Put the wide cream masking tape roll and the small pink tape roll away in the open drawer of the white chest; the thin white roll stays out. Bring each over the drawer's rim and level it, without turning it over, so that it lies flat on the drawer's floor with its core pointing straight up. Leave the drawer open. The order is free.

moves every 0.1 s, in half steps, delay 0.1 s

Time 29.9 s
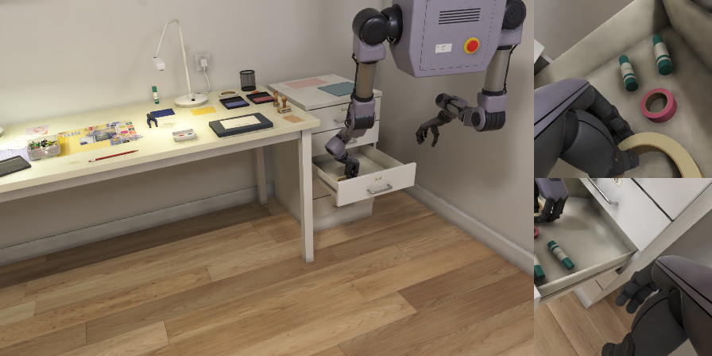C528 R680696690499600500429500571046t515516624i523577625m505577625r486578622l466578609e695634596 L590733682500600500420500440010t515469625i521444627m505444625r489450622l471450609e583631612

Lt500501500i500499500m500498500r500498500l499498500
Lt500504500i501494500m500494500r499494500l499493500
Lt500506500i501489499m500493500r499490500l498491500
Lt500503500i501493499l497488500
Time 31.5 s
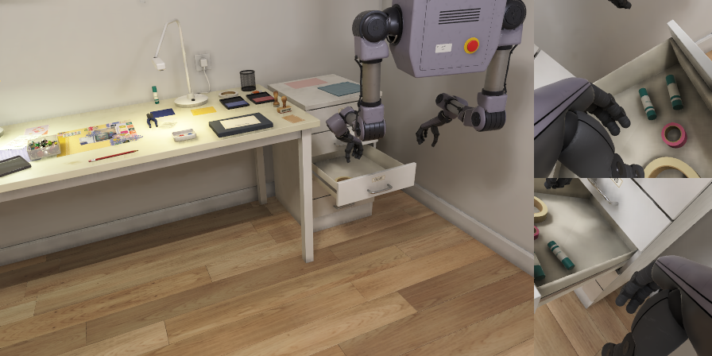C528 R680696690499600500429500571046t515516624i523577625m505577625r486578622l466578609e695634596 L590702678500600501420500440046t515483625i523423625m505423626r487423622l466423609e587634592

L501430471
L504446477
L501462482
L500478489
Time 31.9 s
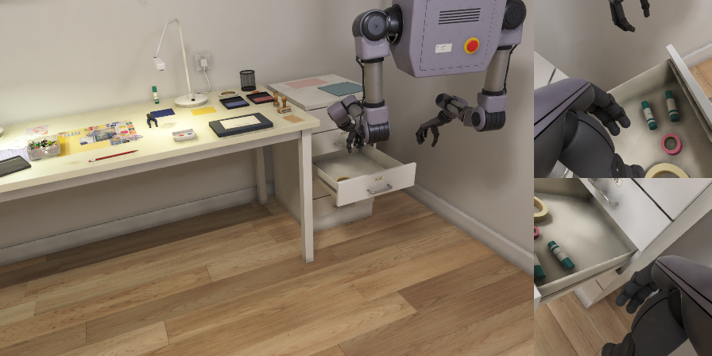C528 R680696690499600500429500571046t515516624i523577625m505577625r486578622l466578609e695634596 L591688672500600500420500440046t515484625i523423625m505423626r486423622l465422609e590634583

hold
L500498500
hold
hold
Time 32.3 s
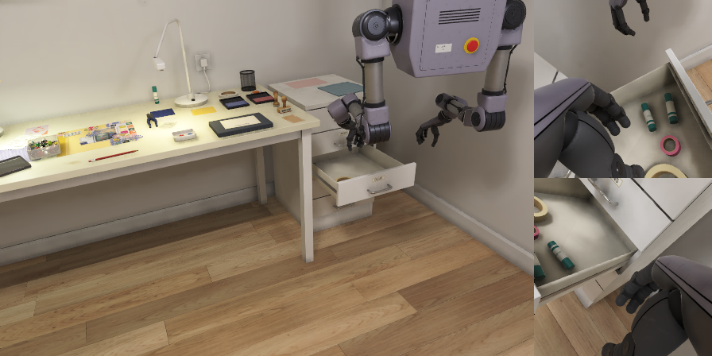C528 R680696690499600500429500571046t515516624i523577625m505577625r486578622l466578609e695634596 L591686671500600500420500440046t515484625i523423625m505423626r487423622l465422609e590634582

hold
hold
hold
hold
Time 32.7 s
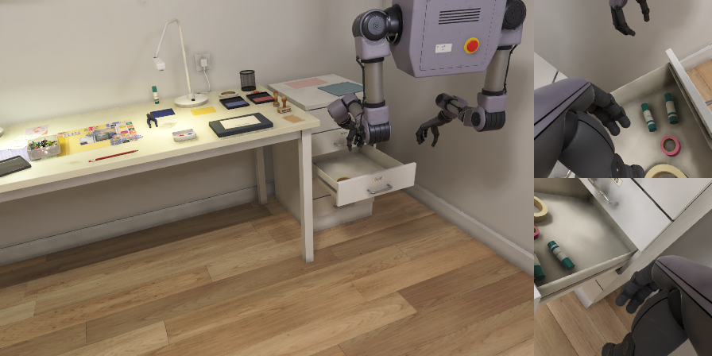C528 R680696690499600500429500571046t515516624i523577625m505577625r486578622l466578609e695634596 L591686671500600500420500440046t515484625i523423625m505423626r487423622l465422609e590634582

hold
hold
hold
hold
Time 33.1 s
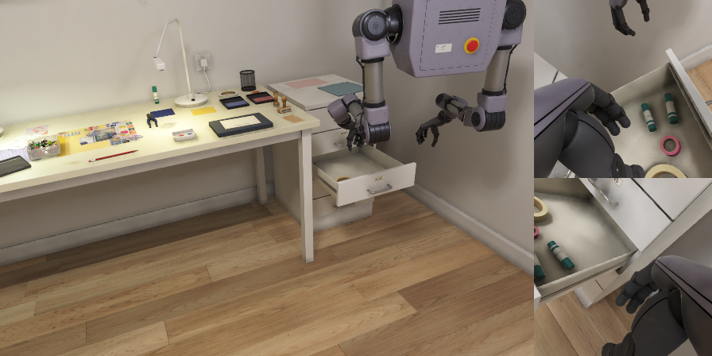C528 R680696690499600500429500571046t515516624i523577625m505577625r486578622l466578609e695634596 L591686671500600500420500440046t515484625i523423625m505423626r487423622l465422609e590634582

done
